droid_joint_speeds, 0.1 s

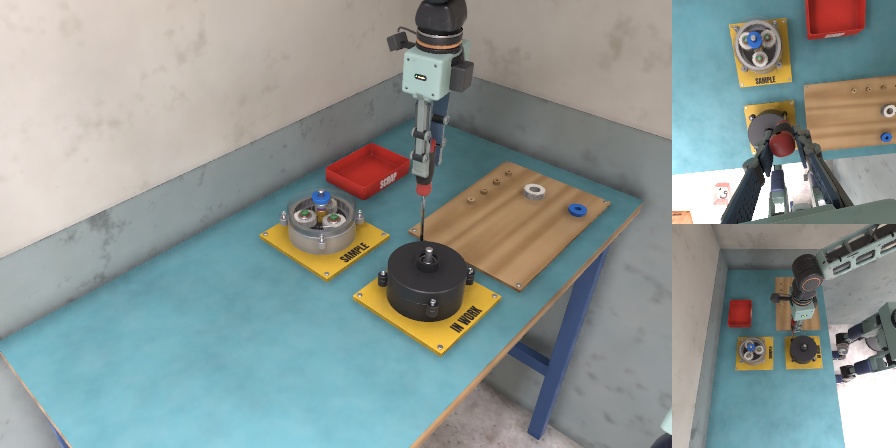R joints 11 27 20 89 -10 65 3, 549 38 1101, 0 0 -100, 16 -99 0, 32. Torso joints 417. Base. Camera 83 720 1583, 56 -57 -60, -72 -70 -1

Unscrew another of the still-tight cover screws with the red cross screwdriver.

[-0.32, -0.04, -0.44, -0.02, 0.22, -0.01, 1.90, 1.00, 0.000, 0.000, 0.000, 0.00]
